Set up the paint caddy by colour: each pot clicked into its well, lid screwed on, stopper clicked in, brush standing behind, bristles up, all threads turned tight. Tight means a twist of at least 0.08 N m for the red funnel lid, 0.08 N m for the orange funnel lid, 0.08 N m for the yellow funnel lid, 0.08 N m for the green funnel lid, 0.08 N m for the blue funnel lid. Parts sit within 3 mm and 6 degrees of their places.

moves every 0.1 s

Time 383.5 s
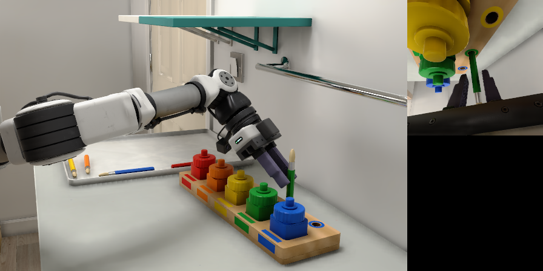C516 R543583458560570461554501584027e444549417

hold
hold
hold
hold
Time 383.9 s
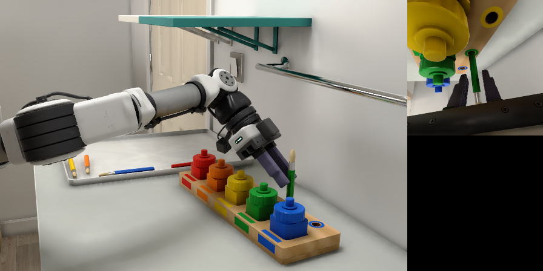C516 R543583458560570461554501584027e444549417

hold
hold
R498497501
R497494502
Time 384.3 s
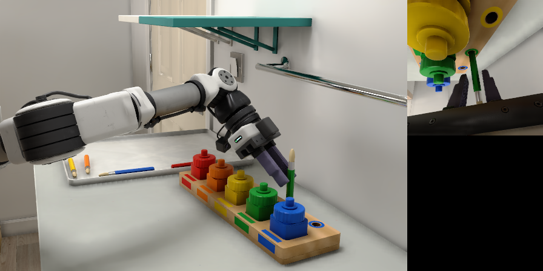C516 R542582459560570461554501584027e444549417

R496492503
R496492504
R494491509
R491489518
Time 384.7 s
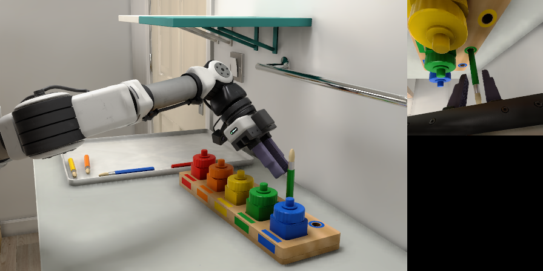C516 R540578461560570461554501584027e443547418

R486487533
R481487546500500501497e513490521
R478495554499499504500e518492527
R476504557498497508496e520493532
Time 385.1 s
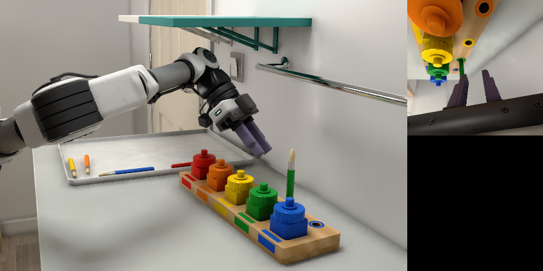C516 R532575481557572462552504585027e448542426

R476514557497494515500e523498536
R476520555497491521500e524504538
R477522550497488527500e523508538
R477522545498486530500e522512538
